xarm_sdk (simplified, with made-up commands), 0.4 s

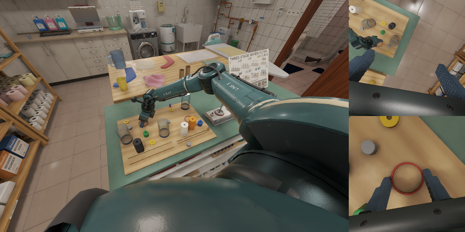R 594 -160 24, 25 26 -93, 74 -67 1, 57. L 416 29 569, 0 0 -100, 0 100 0, 110. Base. Head -34 46. Camera 96 -46 563, 57 -39 -72, -57 -82 0
right.set_servo_cartesian([594.5, -160.2, 24.1, 179.6, -21.2, 47.8])
right.set_gripper_position(443)
left.set_servo_cartesian([415.7, 28.5, 569.4, -179.9, 0.0, -179.9])
left.set_gripper_position(850)
base.move(0.0, 0.0, 0.0)
head.move(-34.4, 45.8)

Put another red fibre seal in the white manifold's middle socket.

right.set_servo_cartesian([589.6, -169.3, 82.1, 179.5, -20.8, 47.4])
right.set_gripper_position(412)
left.set_servo_cartesian([415.7, 28.5, 569.3, -179.9, 0.0, -179.9])
base.move(-0.1, 0.1, 0.0)
head.move(-34.3, 45.7)
